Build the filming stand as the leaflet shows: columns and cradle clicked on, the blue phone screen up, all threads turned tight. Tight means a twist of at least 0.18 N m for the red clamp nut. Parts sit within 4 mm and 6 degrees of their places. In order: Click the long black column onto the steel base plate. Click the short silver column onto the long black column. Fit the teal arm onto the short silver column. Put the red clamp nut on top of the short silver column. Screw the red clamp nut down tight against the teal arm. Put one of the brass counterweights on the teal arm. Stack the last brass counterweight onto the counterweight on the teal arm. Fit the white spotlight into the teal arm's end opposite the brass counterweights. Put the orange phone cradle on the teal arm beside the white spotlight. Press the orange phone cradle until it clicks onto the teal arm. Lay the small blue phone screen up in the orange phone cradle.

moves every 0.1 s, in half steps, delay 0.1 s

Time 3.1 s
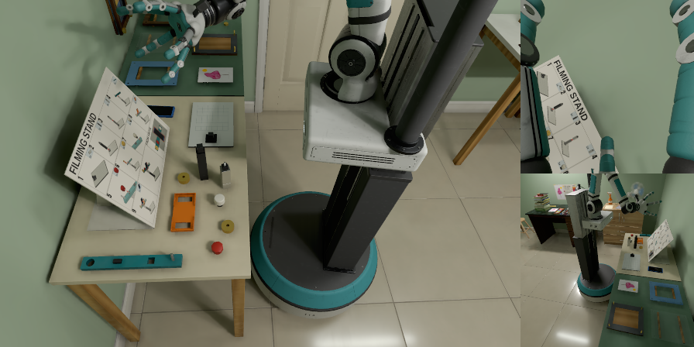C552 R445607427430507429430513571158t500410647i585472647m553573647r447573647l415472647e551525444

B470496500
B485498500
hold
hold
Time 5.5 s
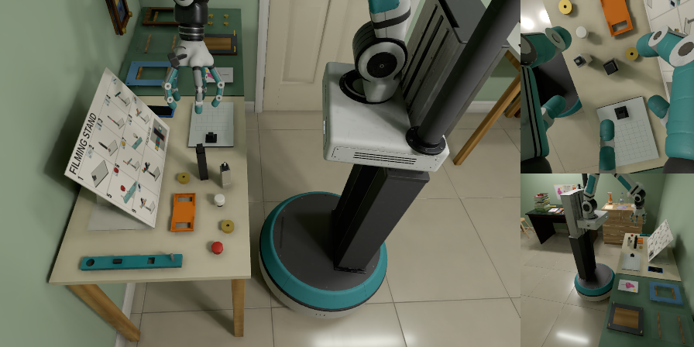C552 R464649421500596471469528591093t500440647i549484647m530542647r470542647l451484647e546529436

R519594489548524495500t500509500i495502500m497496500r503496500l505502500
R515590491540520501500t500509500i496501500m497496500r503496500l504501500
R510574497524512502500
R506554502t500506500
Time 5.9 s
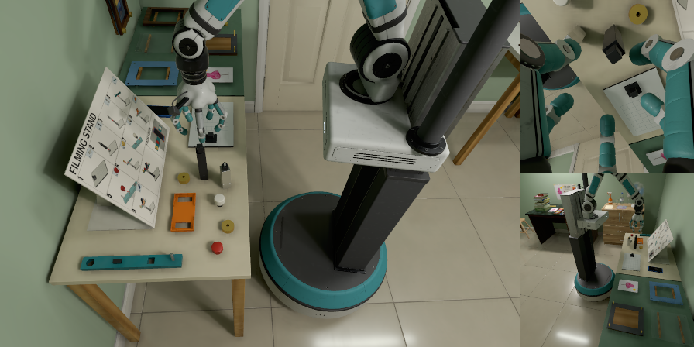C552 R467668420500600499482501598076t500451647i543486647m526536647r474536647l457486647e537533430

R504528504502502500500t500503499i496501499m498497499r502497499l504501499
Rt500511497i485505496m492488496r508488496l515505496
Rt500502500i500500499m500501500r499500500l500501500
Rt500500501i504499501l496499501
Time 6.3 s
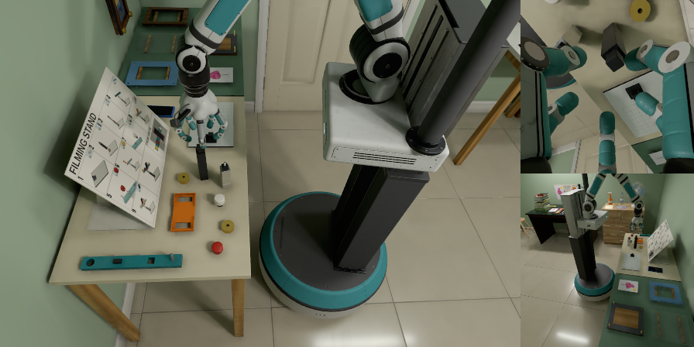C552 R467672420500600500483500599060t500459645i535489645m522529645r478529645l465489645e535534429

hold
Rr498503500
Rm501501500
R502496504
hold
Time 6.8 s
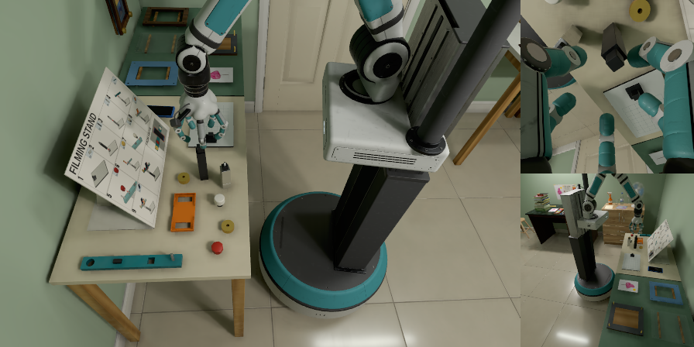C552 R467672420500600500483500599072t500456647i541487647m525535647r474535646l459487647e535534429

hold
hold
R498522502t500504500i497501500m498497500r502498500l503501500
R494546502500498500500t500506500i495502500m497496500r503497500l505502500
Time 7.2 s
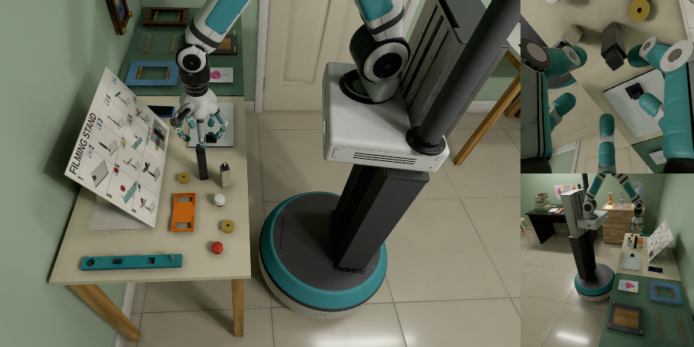C552 R467673420500600500483500599071t500457647i541487647m525535647r474535646l459487647e534535429

R490556503i495502500m497496500r503497500l505502500
R492552503500498502500t500506500i495502500m497496500r503497500l505501500
R494546502500498502500t500506500i495502500m497496500r502496500l505501500
R496542502t500506500i495502500m497496500r502496500l505501500
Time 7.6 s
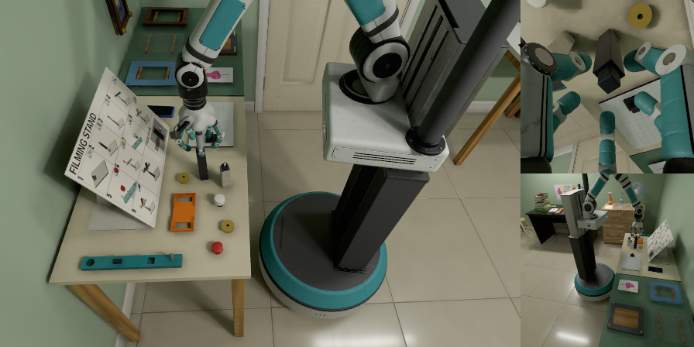C552 R464685421500600500482500598058t500465647i535489647m522530647r478531646l465489647e525541428

R498538502t500506500i495501500m497496500r502496500l505502500
R502532502t500506500i495501500m497496500r503497500l505502500
R502524500t500506500i495501500m497495500r503497500l505502500
R502518500t500506500i495502500m497495500r503497500l505502500
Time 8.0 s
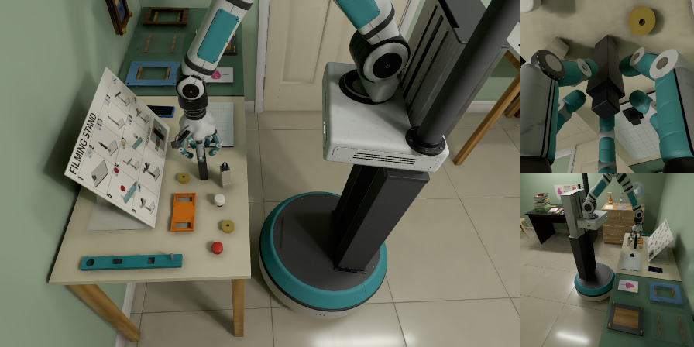C552 R464692420500600500481500598046t500473647i529490647m518525647r480527646l471491647e520545428

R502510502t500506500i495502500m497495500r502496500l505502500
Rt500506500i495502500m497496500r502496501l506502500
Rt500506500i494502500m497496500r503496501l506502500
Rt500506500i494502500m497495500r503496500l506502500
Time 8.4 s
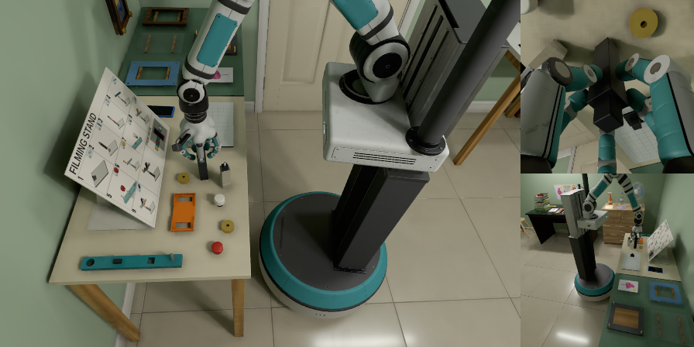C552 R464694420500600500481500598034t500480647i523493647m515520647r483523647l477493647e519546428

Rt500501499i494502499m499499499r504495499l506502499
Ri494502499r504495499l506502499
Rt500511495i488504494m491488494r508490495l512504494
Rt500528483i467511475m478470476r520472477l533510475
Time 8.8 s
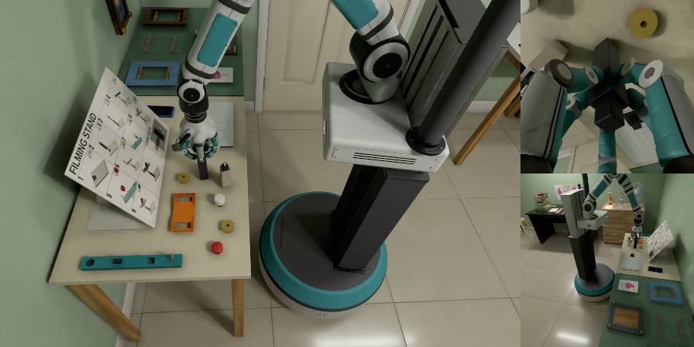C552 R464694420500600500481500598029t500481647i520494648m513519647r486520647l481494647e519545428

Rt500539468i453515451m471459454r528460454l546514452
Rt500541463i451515443m472457447r529458447l548513445
Ri451515444m476458450r528459450l547513447
Ri452513446m480457452r525459452
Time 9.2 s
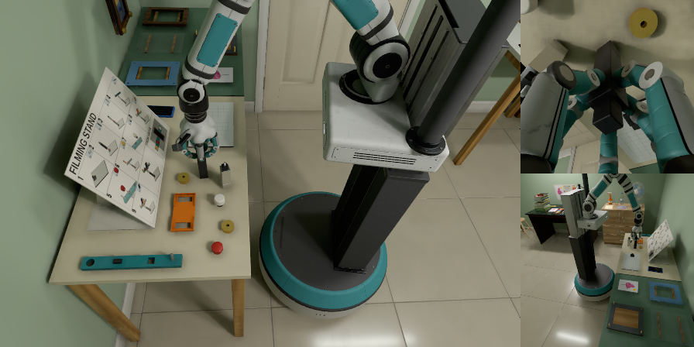C552 R464694420500600500481500598023t500483646i518496646m505519644r489519645l483495645e519546428

R502494502t500540464
R502476502m482456452r522459453l547514446
R503456508
R504446536498500504500i452512445m483455453r521458454l547515446
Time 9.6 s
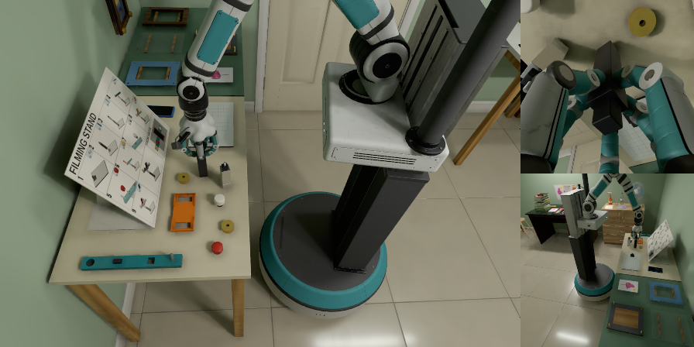C552 R464689421500600500481500598022t500483646i518496645m505519644r492519644l483495646e522543428

R504448568499500510500
R504458588499502518500
R504468596502504524500m484455453r520458455l547515445
R505476600504506526500
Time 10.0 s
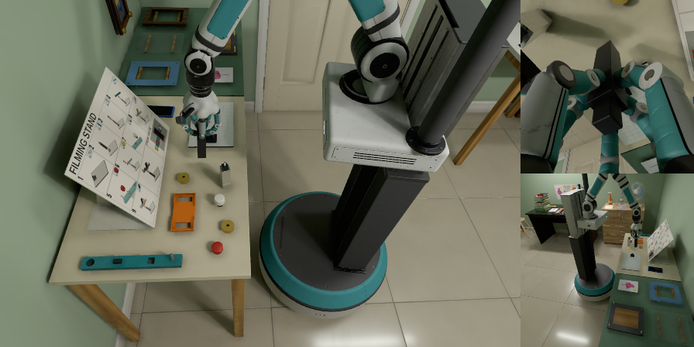C552 R464681438488599500483498599022t500483646i518496645m505519644r492518644l483495645e532536436

R505480600506506526500i452513444m485454454r519458456
R505482602508506524500
R505482602509506517500m486454454r518457456l547516444
R503486602506506504500
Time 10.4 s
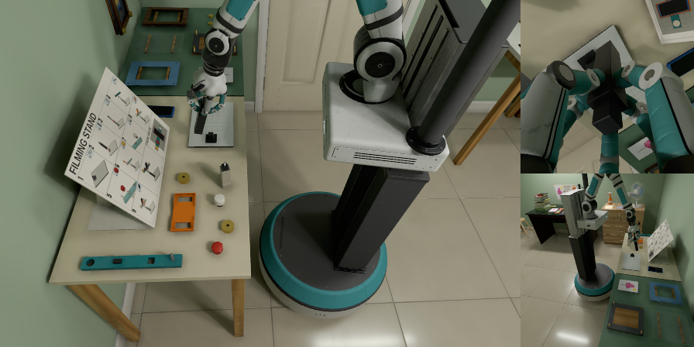C552 R464677457473596504488492599022t500483646i518496645m505518644r492518644l483495645e537533442

R501488602503508490500i452513443m487453454
R499490604499508480500t500541463m488453455r517457457
R499492604496506476500
R501496604494506472500m489452456r516457458l547517444
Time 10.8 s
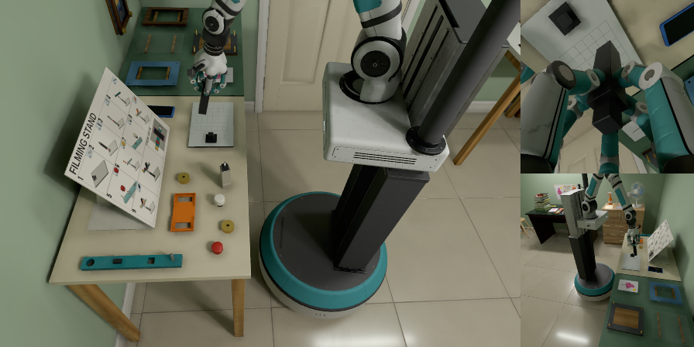C552 R464675481483598506492493599022t500483646i518496645m505518644r492518644l483495645e535536453

R501500600492506472500
R500508592493504480500
R501514578495502488500i452513442m490452456r515456458l547516443
R503524550498500494500
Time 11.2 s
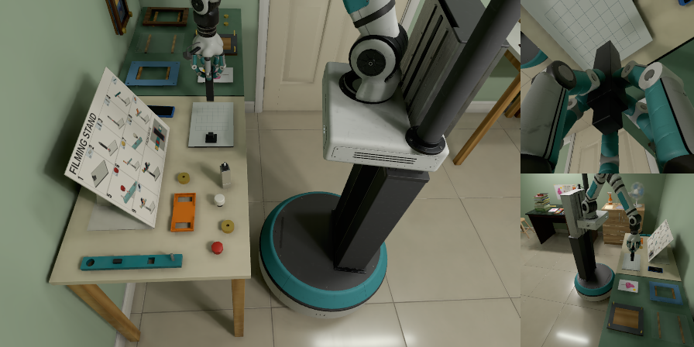C552 R464677501499600500494500600022t500483646i518496645m505518644r492518644l483496645e529544464

R502528524
R501520508r514456458
hold
Rm491452457r513455458l547516442
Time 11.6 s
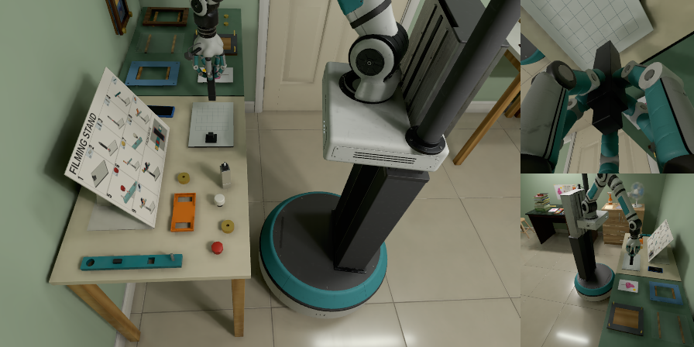C552 R464681504500600500494500600022t500483646i518496645m505518644r491518644l483496645e526547467

hold
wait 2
R502498498i452512443m491453458r512455459l547515441
R502498496
hold
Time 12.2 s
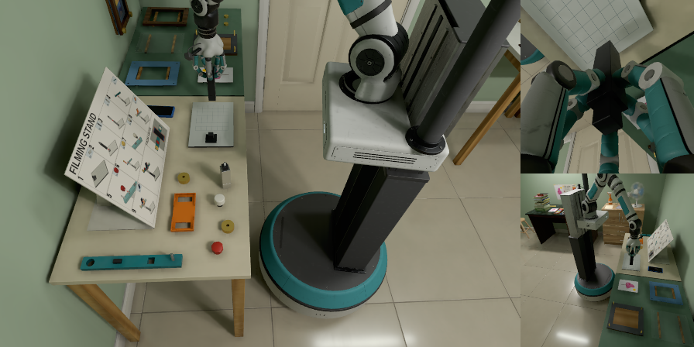C552 R464681504500600500494500600022t500483646i518496645m505518644r491518644l483496645e526547467

hold
hold
R502500500
R502504498498502500500
R502508496
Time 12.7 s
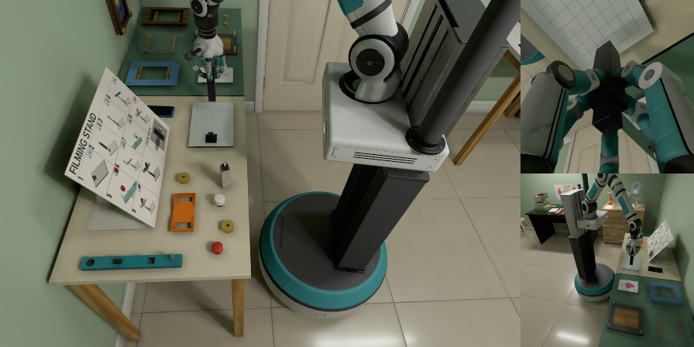C552 R464682503500600500495500600022t500483646i518496645m505518644r491518644l483496645e526547467

R500508498
R500508498
R502508500m491453460r512455460l548515441
R502508500
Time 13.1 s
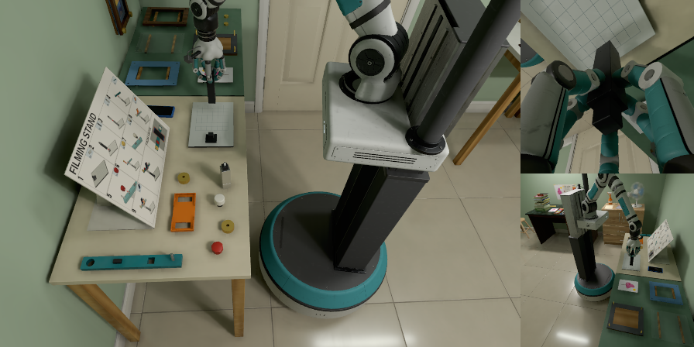C552 R464684503500600499495501600022t500483646i518496645m505518644r491518644l483496645e525548467

R502508500
R502510500
R502510500
R502508500t499541462i451512442l548515440
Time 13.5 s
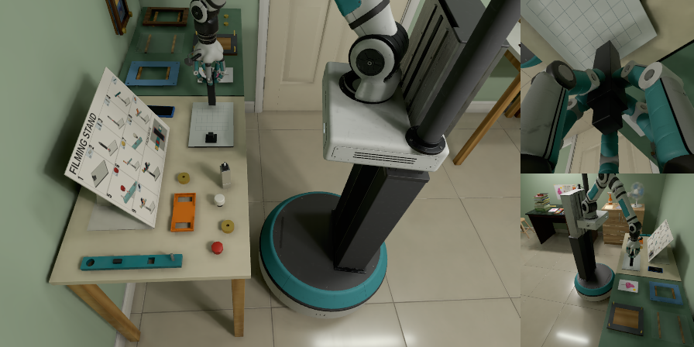C552 R464687503500600499495501600022t500483646i518496645m505518644r491518644l483496645e524549468

R502508500
R502508500
R502508500
R502508500
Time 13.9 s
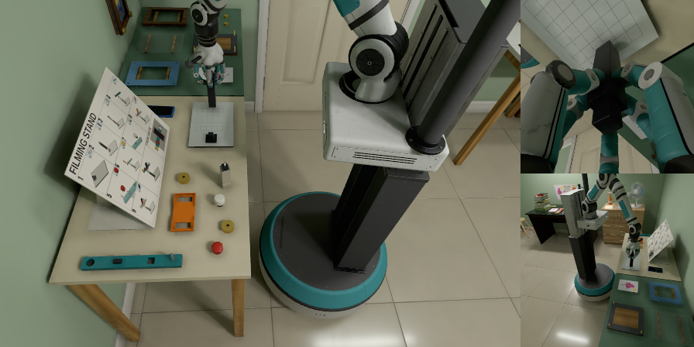C552 R464689503500600499495501600022t500482646i518496645m505518644r491518644l483496645e523551468

R502508500i451512442m492454461r512456461l548515440
R502508500
R502508498
R502508498
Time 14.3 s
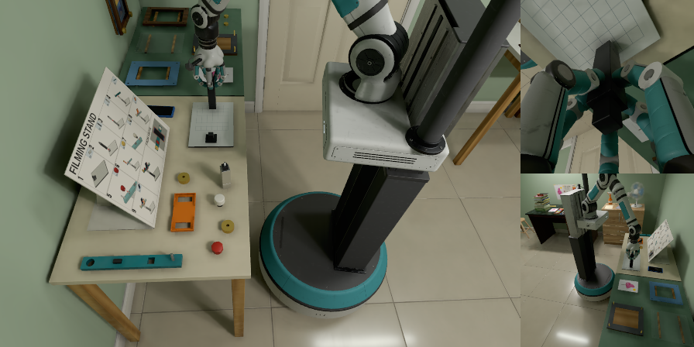C552 R464691503500600499495501600022t500482646i518495645m505518644r491518644l483496645e522552469

R502510500
R502510500
R502514500
R502518500498500498500t499542463i451512442r511457462l548514442
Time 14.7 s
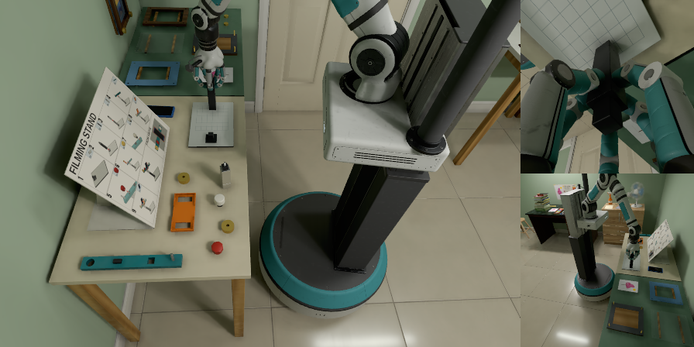C552 R464692503499600500495500600022t500482646i518495645m506518644r491518644l483496645e521552469

R504522500t500541464i453514446m477458449r525460451l547513446
R504528500
hold
R500500502500500500500
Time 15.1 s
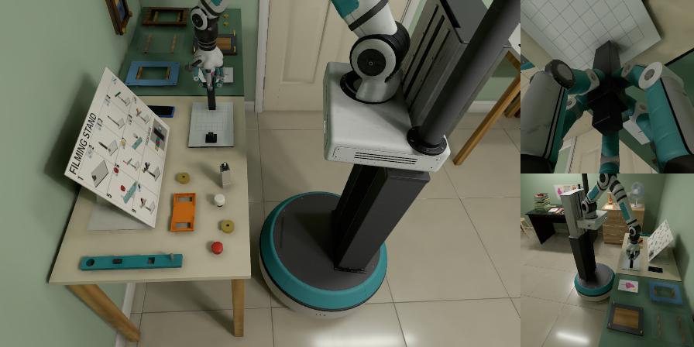C552 R463692503499600499495501600022t500483645i518496645m505518644r493518644l483496645e521553470

hold
hold
hold
hold
hold
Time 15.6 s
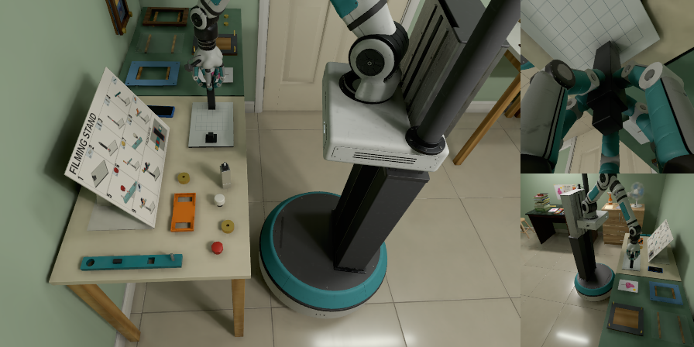C552 R463692504500600499495501600022t500483645i518496645m505518644r493518644l483496645e521553470

hold
R502504500
R502508500
R502514498
R502518498
R504524498
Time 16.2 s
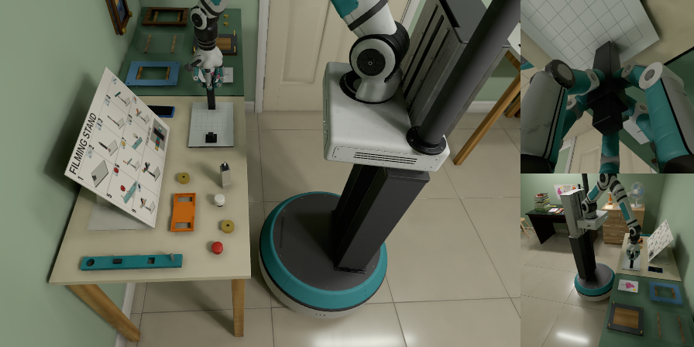C552 R463692504499600499495501600022t500483645i518496645m504518644r493518644l483496645e521553470

R504528498
R504532498
R502538498
R504542498
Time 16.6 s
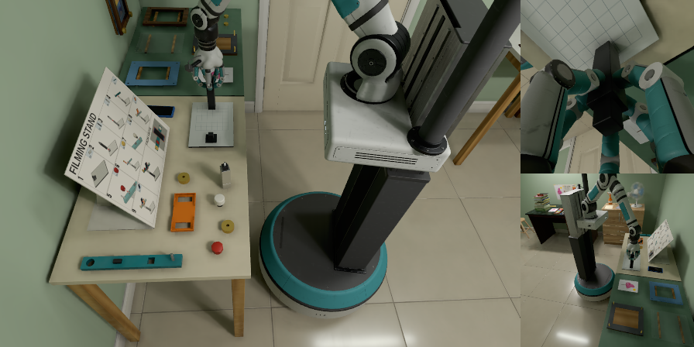C552 R463692504499600500495500600022t500483645i518496645m504518644r493518644l483496645e521553470

R498502502500500500500t500540465i453513448m478458451r523460453l547513448
hold
hold
hold
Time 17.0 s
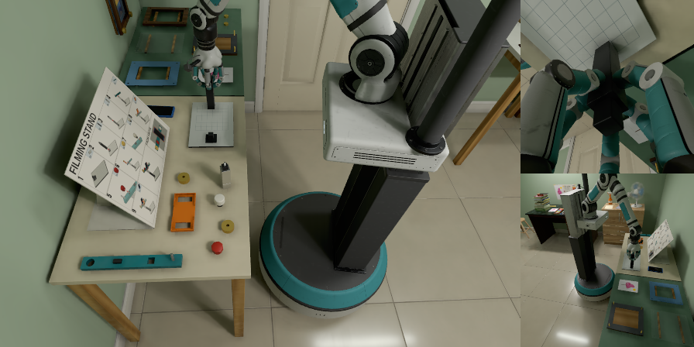C552 R462692504499600500495500600022t500483645i518497645m504519644r493518644l483496645e521553470

hold
hold
R502498500
R502496500
R502494500
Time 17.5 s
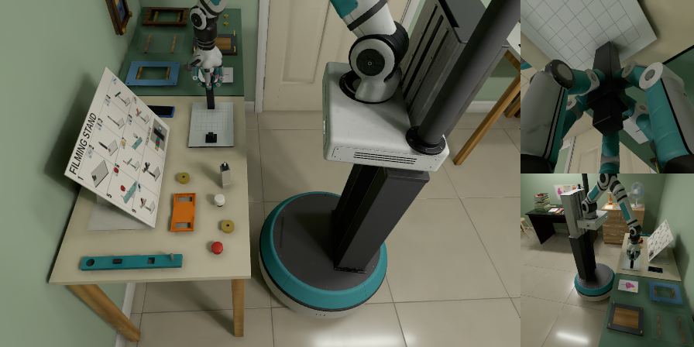C552 R462692504499600500495500600022t500483645i518497645m504519644r493518644l483496645e521553470

R504492500
hold
hold
hold
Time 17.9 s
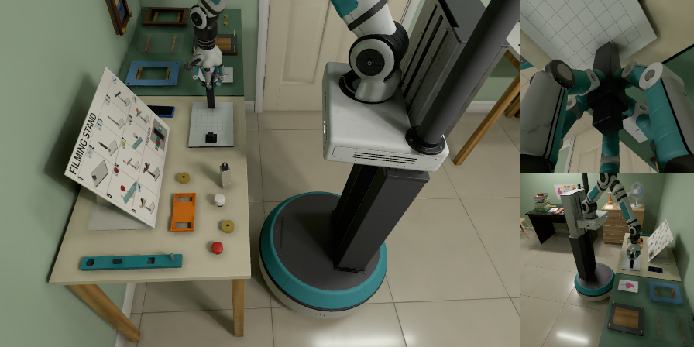C552 R463691504499600500495500600022t500483645i518497645m504519644r493518644l483496645e521552469

R500504500
R500512500
R502518498
R504522498
R502528498
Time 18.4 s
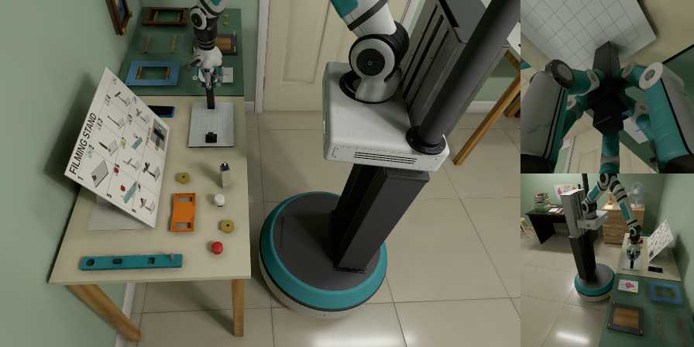C552 R462692504499600500495500600022t500483645i518497645m504519644r493518644l483496645e521553470

R502532498
R504534498
R504538498
hold
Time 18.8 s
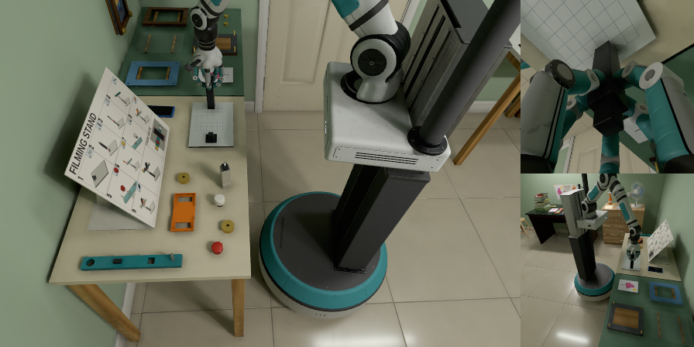C552 R462692504498600500495500600022t500483645i518497645m504519644r493518644l483496645e520553470

R502536498
R502526498
R504514498
R504506498
R504498498
hold
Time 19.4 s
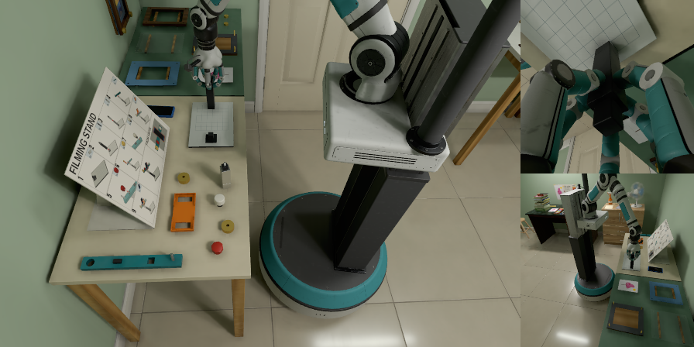C552 R462692504499600500495500600022t500483645i518497645m504519644r493518644l483496645e521553470

R502498498
hold
hold
R502496500
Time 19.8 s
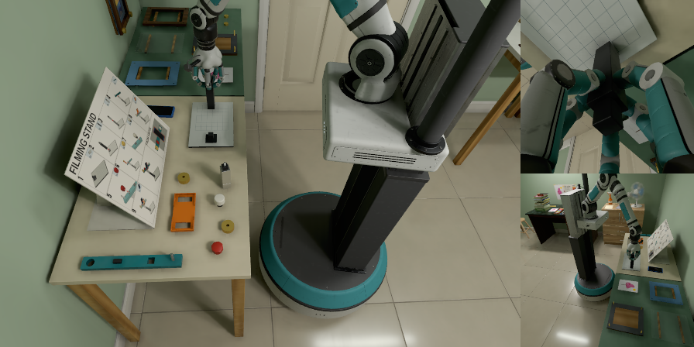C552 R462692504499600500495500600022t500483645i518497645m504519644r493518644l483496645e521553469

R502494500
hold
hold
hold
R502506500
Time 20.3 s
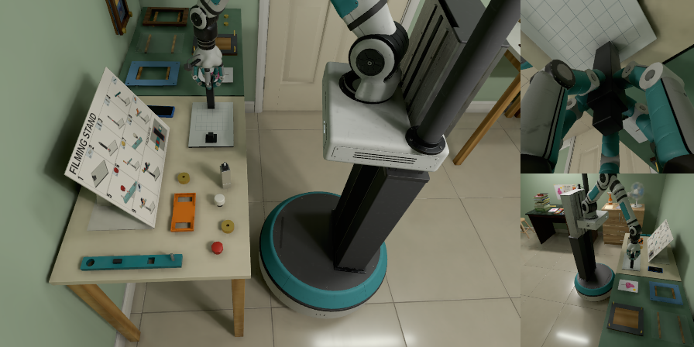C552 R462691504499600500495500600022t500483645i518497645m504519644r493518644l483496645e521552469

R502514500
R502516500
R502524500
R502528500
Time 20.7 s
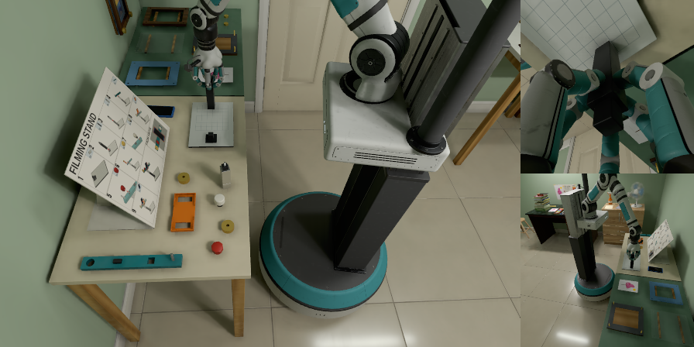C552 R462692504499600500495500600022t500483645i518497645m504519644r493518644l483496645e521553470

R504534500
R504536500
R504538498
hold
hold
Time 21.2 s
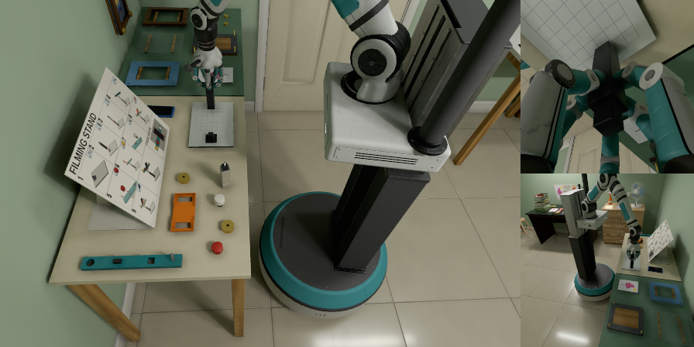C552 R462692504498600500495499600022t500483645i518497645m504519644r493518644l483496645e520553470

R504528500
R504516500
R502508500
R502500500
R504498500
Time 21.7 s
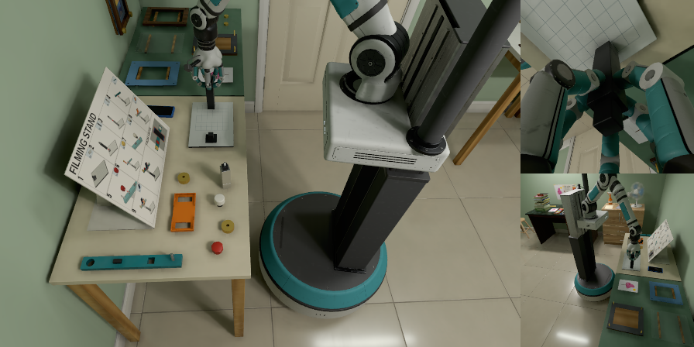C552 R462692504499600500495500600022t500483645i518497645m504519644r493518644l483496645e521553470

hold
hold
hold
R502498498
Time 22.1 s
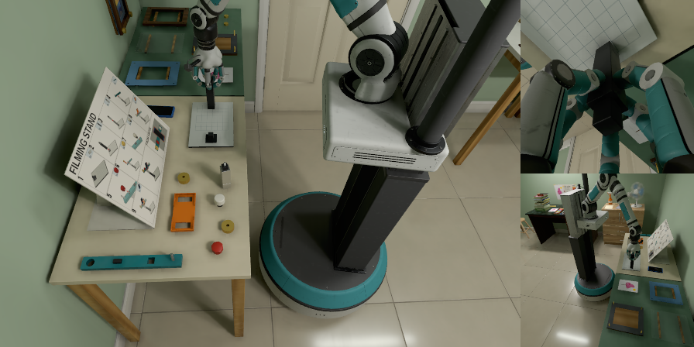C552 R462692504499600500495500600022t500483645i518497645m504519644r493518644l483496645e521553470

R502496498
R500494500
hold
hold
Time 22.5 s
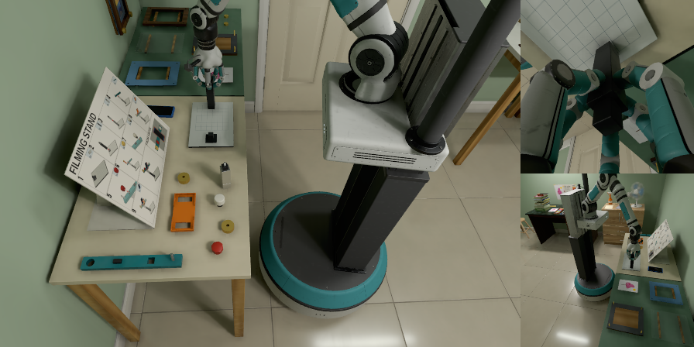C552 R462691504499600500495500600022t500483645i518497645m504519644r493518644l483496645e521552469

hold
R502474498
R503448492500500502500
R505436462505498510500
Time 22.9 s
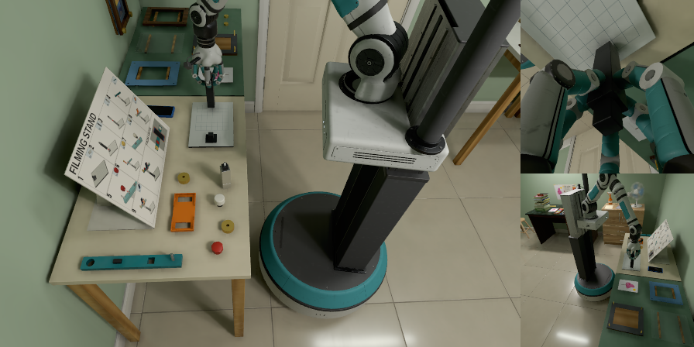C552 R462686503498600500495500600022t500483645i518497645m504519644r493518644l483496645e524549468

R511440427511496517500
R512452403511496521500
R513466395507494518500
R511480393498494500500
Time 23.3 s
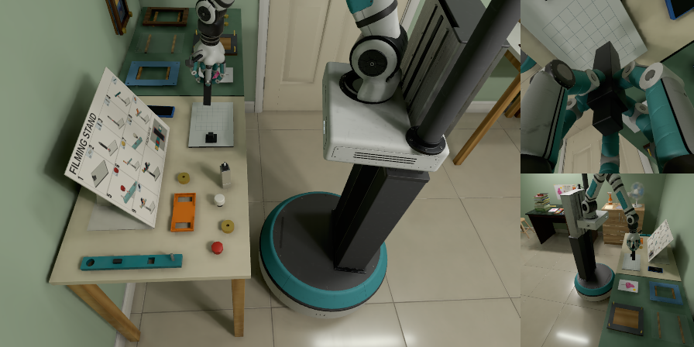C552 R464676485485599507492492599022t500483645i518497645m504519644r493518644l483496645e534537455

R507490393491494485500
R505504399490496477500
R506514413491496479500
R506528443
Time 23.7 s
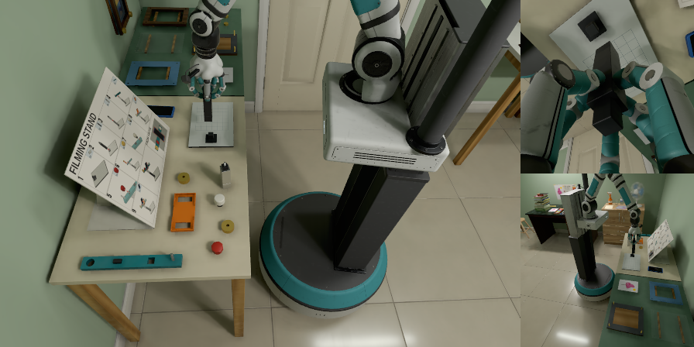C552 R466677464498600501488499599022t500483645i518497645m504519644r493518644l483496645e532537447

R504534474
R504524494498500498500
R502508500
hold
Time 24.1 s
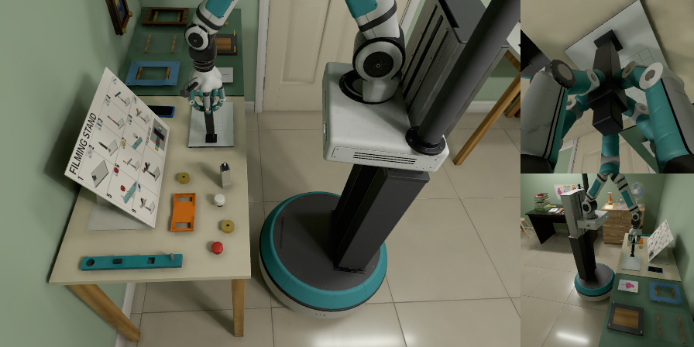C552 R466682460500600500488500599022t500483645i518497645m504519644r493518644l483496645e528539446

hold
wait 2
R502498504
hold
hold
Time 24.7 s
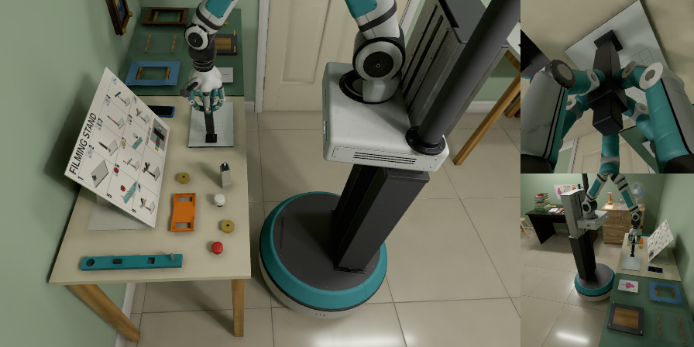C552 R466682460500600500488501599022t500483645i518497645m504519644r493518644l483496645e528539447

hold
R500500502
R500506502502500502500
R500510500
R502510500
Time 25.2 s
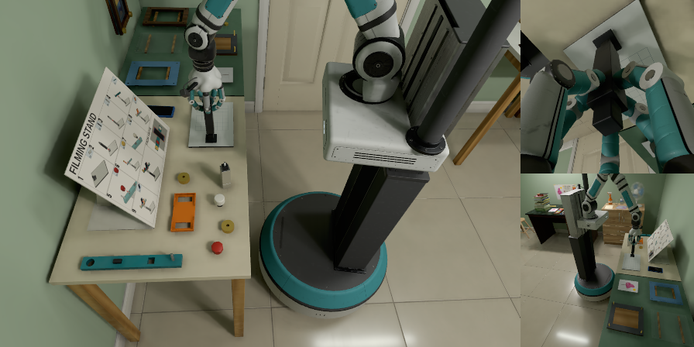C552 R466683461500600500488500599022t500483645i518497645m504519644r493518644l483496645e527540447

R502508502
R502508502
R502508500
R502508500
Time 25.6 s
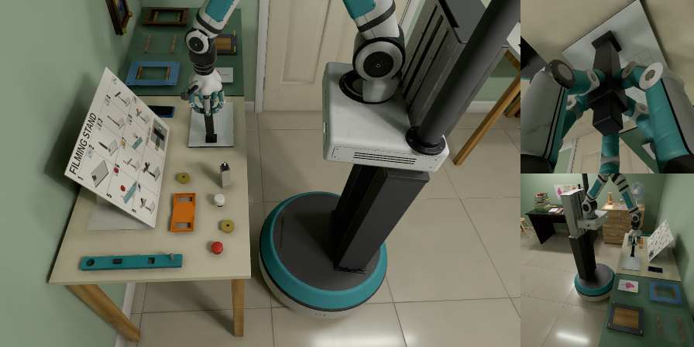C552 R466685460500600500488499599022t500483645i518497645m504519644r493518644l483496645e526541447

R502508502
R502510502
R502510500
R502508500
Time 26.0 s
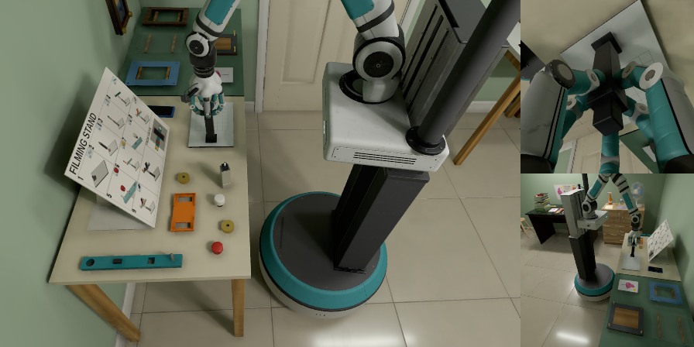C552 R466688460500600500488500599022t500483645i518497645m504519644r493518644l483496645e524542447

R502508502
R502508502
R502510502
R502510500
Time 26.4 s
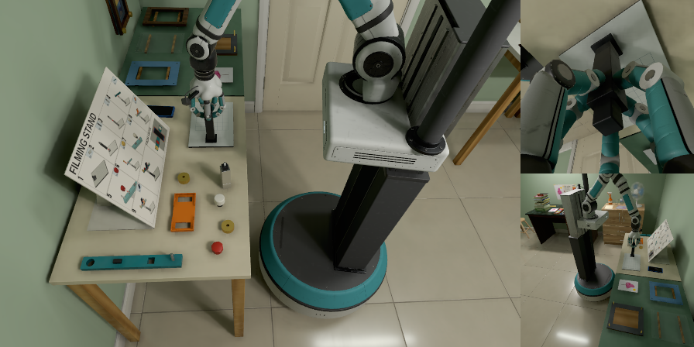C552 R466690460500600500488500599022t500483645i518497645m504519644r493518644l483496645e523543448

R502510500
R502512500
R502516500
R502520500
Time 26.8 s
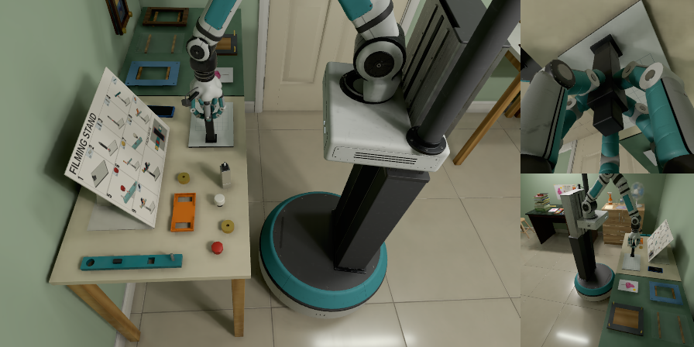C552 R466690460499600501488499599022t500483645i518497645m504519644r493518644l483496645e522544448

R504526500
R502528500
R498500500
R500500500
